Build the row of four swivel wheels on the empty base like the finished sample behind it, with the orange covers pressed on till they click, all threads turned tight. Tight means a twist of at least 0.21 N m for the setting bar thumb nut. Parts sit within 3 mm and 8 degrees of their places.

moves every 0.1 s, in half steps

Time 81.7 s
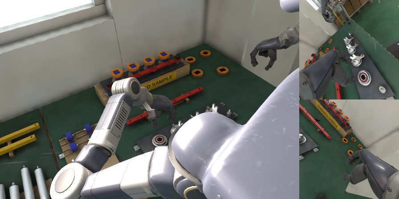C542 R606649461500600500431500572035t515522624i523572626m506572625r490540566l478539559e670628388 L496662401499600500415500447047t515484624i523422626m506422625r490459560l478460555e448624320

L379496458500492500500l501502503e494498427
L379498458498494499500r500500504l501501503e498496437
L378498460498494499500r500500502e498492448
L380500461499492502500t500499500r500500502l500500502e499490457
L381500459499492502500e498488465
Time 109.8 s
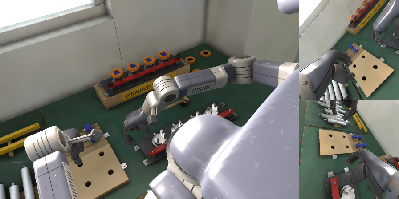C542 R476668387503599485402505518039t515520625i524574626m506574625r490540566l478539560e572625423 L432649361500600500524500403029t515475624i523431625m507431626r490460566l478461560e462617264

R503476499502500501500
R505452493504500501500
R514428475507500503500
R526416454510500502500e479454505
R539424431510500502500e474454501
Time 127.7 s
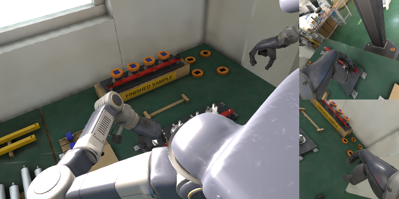C542 R605649462500600499430500572040t514519624i523574626m507574626r490540566l479539560e673620389 L488672380500600501401500511021t515471624i524435625m506435625r490457556l478458551e443612311

L501500498500556500500t500495499i499502499m500502499
L499500497t500501500i500499500m500499500
Lt500501500i500498500m500498500
L499500497499500502500t500503500i500497500m500497500
Lt500504500i500496500m500496500
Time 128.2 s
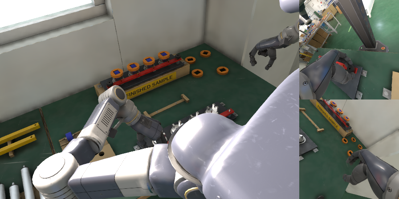C542 R605649462500600499430500572040t514519624i523574626m507574626r490540566l479539560e674620389 L488672380500600500404500528027t515474624i524432625m506432625r490457556l478458551e443612318

L500498500
Lt500503500r500501502l500501501
Lm500499500r500502506l501502505
L501498496i500499500r500500505l500501503
Lr500501503l501502503
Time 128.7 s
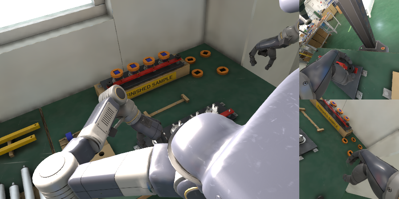C542 R605649462500600499430500572040t514519624i523574626m507574626r490540566l479539560e674620389 L488671380500600500404500528033t515477624i524429625m506429625r490458561l478460555e443611319

Lr500500502l501502503
L516500504r500500502
L533502508r500500502e503502520
L538502506r500500502l500500501e503500520
L536500501r500500502l500499501e502500516
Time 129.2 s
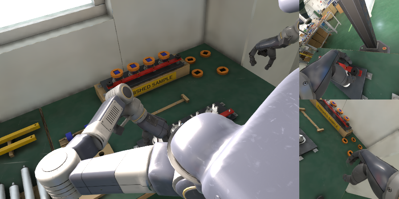C542 R605649462500600499430500572040t514519624i523574626m507574626r490540566l479539560e673620389 L493672382500600500404500527039t514483625i524429625m506429625r490459564l479462558e444611322

L532500489t501494499r500500502
L525500475t502492499l500499501
L513500466t505491499r500501501
L498500465t507493500
L484500468t511493500
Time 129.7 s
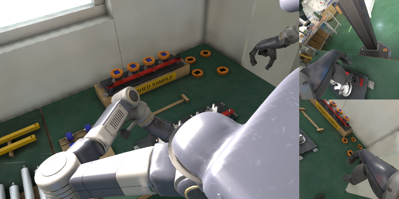C542 R606649462500600499430500572040t514519624i523574626m507574626r490540566l479539560e674620389 L498672377500600500404500528028t510472623i524429625m506429625r490460566l478461559e444612319

L471500476t512499501
L466500493t508504501
L467502507t504507501
L478502519t500507501e501496515
L490500526t497508501e501494526
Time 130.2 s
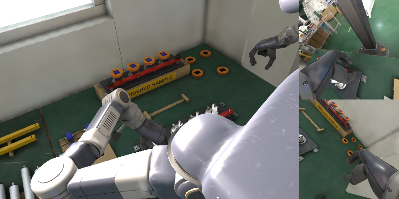C542 R605649462500600499430500572040t514519624i523574626m507574626r490540566l479539560e673620389 L491672377500600500404500527031t524475624i524429625m506429625r490460566l478461559e443612316

L504498527500500500500t494506501e502496529
L517498524t491504501e504500529
L527500514t490500500e504502523
L533500504t491495500
L532498489t494492499
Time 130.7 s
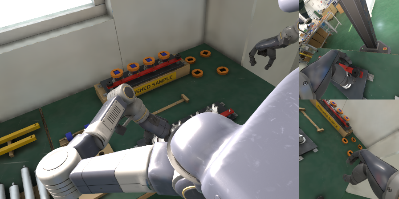C542 R605649462500600499430501572040t514519624i523574626m507574626r490540566l479539560e673620389 L495672382500600500404500527041t511485625i524429625m506429625r490460566l478461559e444612322

L526498476t498490499
L512498468t503491499
L498500465t507492500
L484500468t510495500
L473502477t511501501
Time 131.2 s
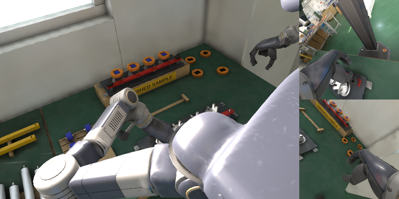C542 R606649462499600499430500572040t514519624i523574626m507574626r490540566l479539560e674620389 L496672376500600500404500528024t511468622i524429625m506429625r490460566l478461559e444612317

L467504492t509506501e497494486
L467504507t506510502e497492501
L476502519t502512502
L487502527t497513503
L502502529t494511502
